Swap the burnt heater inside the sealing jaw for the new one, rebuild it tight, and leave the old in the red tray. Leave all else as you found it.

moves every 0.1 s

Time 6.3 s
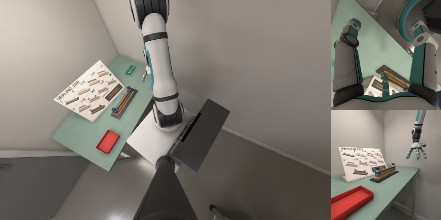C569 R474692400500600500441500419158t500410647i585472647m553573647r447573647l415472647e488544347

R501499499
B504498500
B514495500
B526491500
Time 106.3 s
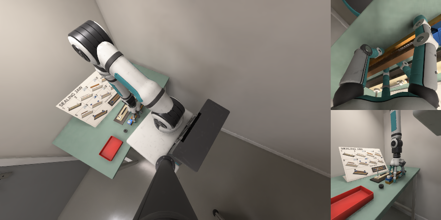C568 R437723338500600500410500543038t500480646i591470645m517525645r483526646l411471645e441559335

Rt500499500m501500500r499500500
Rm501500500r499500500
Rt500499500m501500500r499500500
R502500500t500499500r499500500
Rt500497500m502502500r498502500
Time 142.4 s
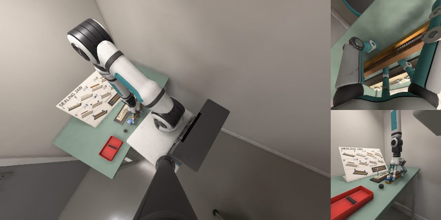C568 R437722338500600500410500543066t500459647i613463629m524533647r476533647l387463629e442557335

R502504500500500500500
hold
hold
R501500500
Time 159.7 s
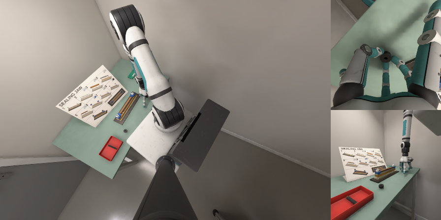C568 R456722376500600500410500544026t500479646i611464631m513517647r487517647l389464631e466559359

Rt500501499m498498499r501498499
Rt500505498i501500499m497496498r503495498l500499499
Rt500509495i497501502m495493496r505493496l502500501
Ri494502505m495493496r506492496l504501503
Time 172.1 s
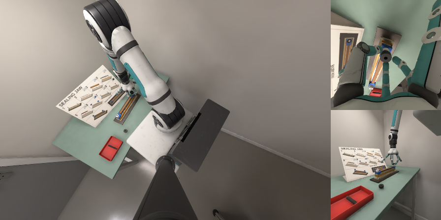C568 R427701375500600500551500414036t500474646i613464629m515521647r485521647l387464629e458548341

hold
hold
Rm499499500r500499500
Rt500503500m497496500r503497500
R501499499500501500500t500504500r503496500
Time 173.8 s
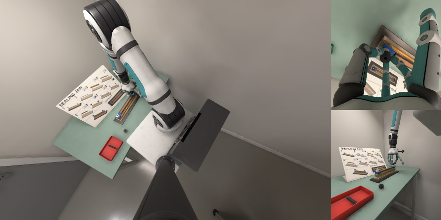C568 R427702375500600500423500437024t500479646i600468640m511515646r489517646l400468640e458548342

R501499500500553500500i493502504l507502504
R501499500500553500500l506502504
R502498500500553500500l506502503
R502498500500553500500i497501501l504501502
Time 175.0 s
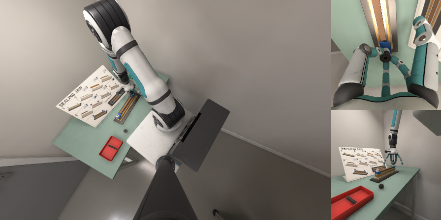C568 R427702375500600500509500600024t500479646i590471645m511515646r489517646l411471645e458548341

R502498499500553500500
R501499499500553500500
R501499499500553500500
R501498499500553500500
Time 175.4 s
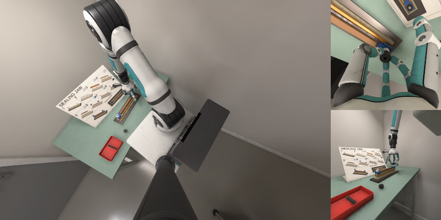C568 R427702375500600500576500564024t500479646i590471645m511515646r489517646l411471645e458548341

R501499499500553500500m494495497r503491496
R501499499500553500500
R501498499500553500500
R500498499500553500500
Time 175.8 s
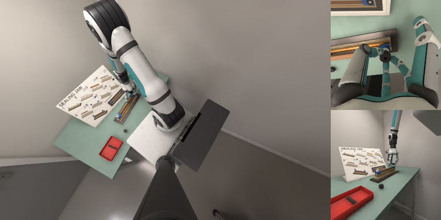C568 R427702375500600500600500492024t500479646i590471645m511515646r488516646l411471645e458548341

R500499499500553500500
R500499499500540500500
R500498499500519501500
hold
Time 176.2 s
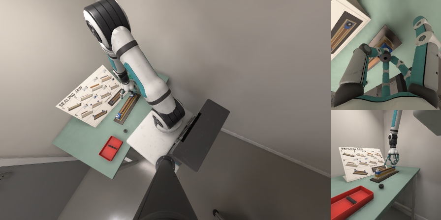C568 R427702375500600499580500440024t500479646i590471645m511515646r488516646l411471645e458548342

hold
R500499500501499500500t500505498m496496498r502494498
R500499500501498500500t500501499m499499499r501498499
R500498500500497500500t500499500m501500500r500501500
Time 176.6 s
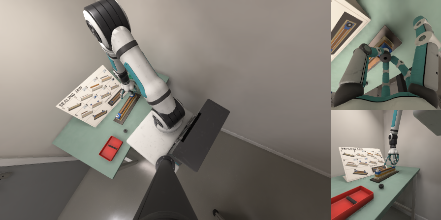C568 R427702375500600500581500441025t500479646i590471645m511516646r488517646l411471645e458548341

R500499500500496500500m500501500
R500499500500492500500t500499500m500501500r499501500
R501499499500484500500m501501500
R501499500500469500500t500497500m502502500r498502500
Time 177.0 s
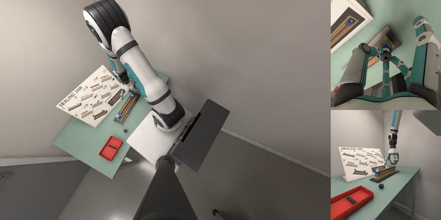C568 R427702375500600500588500452029t500477646i590471645m512518647r487518647l411471645e458548341

R501499500500455500500t500498499m502501499
R501499500500448500500t500499500
R501499499500447500500i507498497m502502500l493498497
R502500499499447500500t500500501i515495492r499501500l487496492
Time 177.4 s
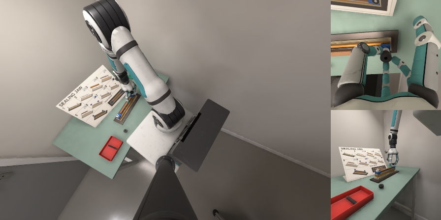C568 R427702375501600500598499521033t500475646i591471644m514519646r486520647l409470644e458548341

R502500500499447500500t500499501i516495490l487496492
R501499501500447501500i511496492l487496491
R501499500500447501500i505498496l490497493
R501499499500447500500i505498496l492497493
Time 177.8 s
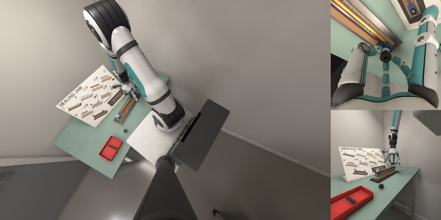C568 R427702375500600500554500584035t500474647i604466637m515521647r485521647l393465634e458548341

R501499500500447500500i505498495l494498495
R501499500500447500500i504499497
R501499500500447500500i504499497
R501499500500447500500i507498494
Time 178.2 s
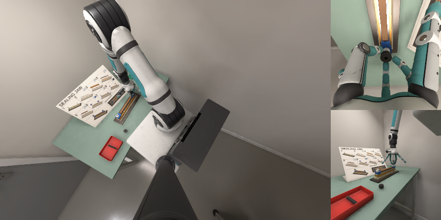C568 R427702375500600500479500598035t500474647i608465634m515521647r485521647l387463629e458548341

R501499500500447500500i504499496
R501500500500447500500i503499497
R501500499500447500500
R501499499500447500500i504499497
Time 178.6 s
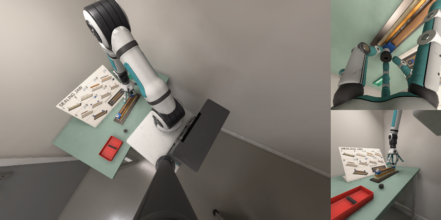C568 R427702375500600500416500555035t500474647i611464631m515521647r485521647l387463629e458548341

R501499500500447500500i503499497
R501499500500448500500i501500499
R501499500500448500500
R501499500500447500500
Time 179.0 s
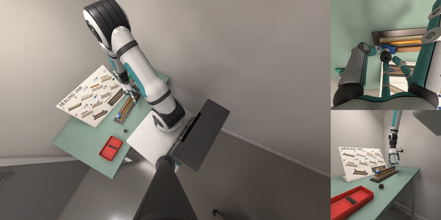C568 R427702375500600500402500481035t500474647i613464629m515521647r485521647l387463629e458548341

R501499500500447500500
R501499500500447500500
R501499500500447500500
R501500499500447500500
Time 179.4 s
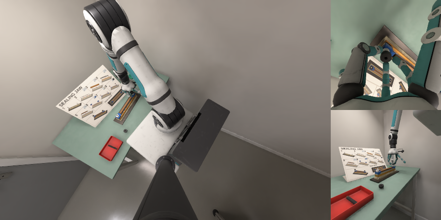C568 R427701375500600500444500417035t500474647i613464629m515521647r485521647l387463629e458548341

R501500499500447500500
R501499500500447500500
R501499500500447500500
R501499500500447501500
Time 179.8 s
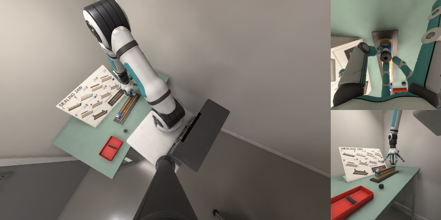C568 R427702375500600500519500402035t500474647i613464629m515521647r485521647l387463629e458548341

R501499499500461501500
R501499500500482500500
hold
hold
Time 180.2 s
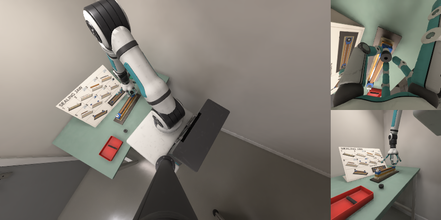C568 R427702375500600500553500415035t500474647i613464629m515521647r485521647l387463629e458548342

hold
Rt500504500m498497500r502497500
R502499499500501500500t500505500m497496500r503496500
R502499500500502500500t500505500m497496500r503496500
R501499500500504500500t500502499m499499499r501499499
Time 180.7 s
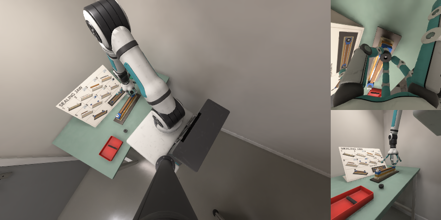C568 R427702375500600500551500414028t500478647i613464629m513518647r487518647l387463629e458548341

R501500500500508500500t500504498i498500502m498497498r502497498l501500501
R501500499500515500500t500507496i494502505m496495497r503495497l504501504
R501499500500531500500t500509495m495494496r504494496l507502506
R501499500500545500500t500508496i494502505r504494497l507502506
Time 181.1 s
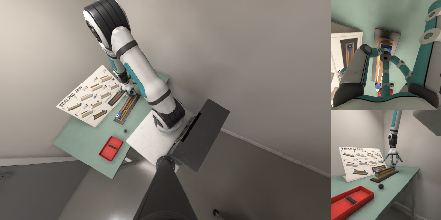C568 R427702375500600500528500404025t500480646i608465633m513517646r489516645l391464632e458548342

R501499500500552500500t500508496i494502505l506502505
R501498499501553500500i494502505m495494497l506502505
R501498499501553500500i494502504l506502505
R501499500500553500500i494502504
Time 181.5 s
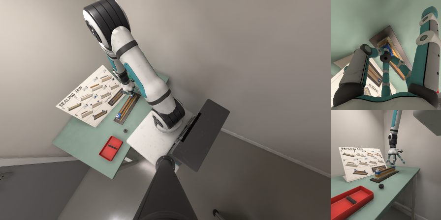C568 R427702375500600500453500412024t500480646i602467639m512516646r489516646l398467638e458548341

R501499500500553501500i495502503
R501499500500553500500i494502504
R501499500500553500500
R501499500500553500500
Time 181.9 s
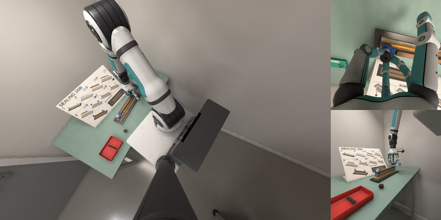C568 R427702375500600500404500471024t500480646i595469643m512516646r489516646l400467640e458548342

R501499500500553500500
R501499500500553500500
R501499500500553500500
R501499499500553500500
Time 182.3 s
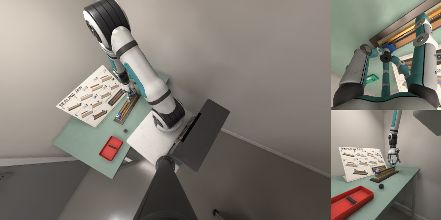C568 R427702375500600500411500546024t500480646i594470644m512516646r489516646l400467640e458548342

R501499499500553500500
R501499500500553500500
R501499500500553500500
R501499500500554500500
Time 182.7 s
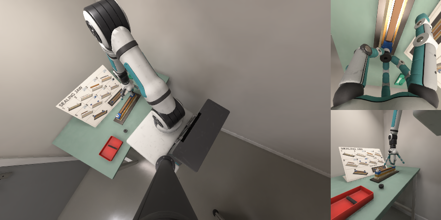C568 R427702375500600500470500595024t500480646i594470644m512516646r489516646l400467640e458548342

R501499499500554500500
R501499499500553500500
R501499499500553500500
R501499500500553500500
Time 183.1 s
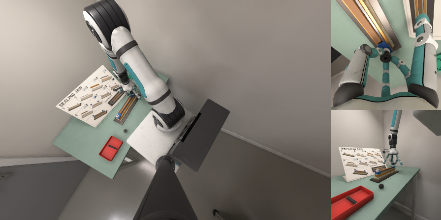C568 R427702375500600500546500589024t500480646i594470644m512517646r489516646l400467640e457548342

R501499500500553500500
R501499499501553500500
R501499499501553500500t500507497r505494497
R501499499500553501500
